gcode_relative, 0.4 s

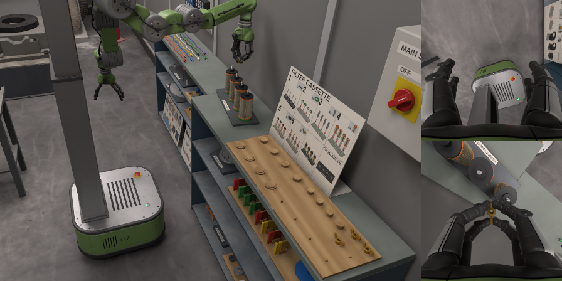R 653 -43 954, -5 -3 -100, -57 82 0, 0, tips 18 -7 147, 18 7 147, -18 7 146, -18 -8 146. L 74 433 606, 0 0 -100, 93 -36 0, 126, tips 18 74 147, 18 -74 147, -18 -74 147, -18 74 147. Base. Camera -89 -1525 1622, 31 76 -57, 93 -36 3

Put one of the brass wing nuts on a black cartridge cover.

T1 G91 G1 X-28.2 Y21.1 Z-9.6 A0.1 B0.4 C-0.5 S0.0
